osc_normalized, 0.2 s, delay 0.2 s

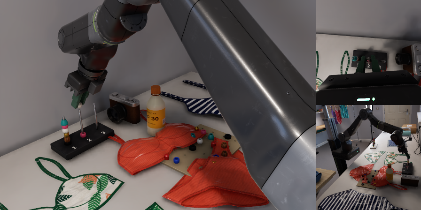R 845 -32 146, 47 16 -87, 34 -94 0, 16. Base. Camera 77 274 526, 70 -55 -45, -62 -78 -1

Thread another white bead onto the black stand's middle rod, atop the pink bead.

[-0.001, 0.002, -0.048, 0.000, 0.000, 0.000, 1.00, 0.000, 0.000, 0.000]
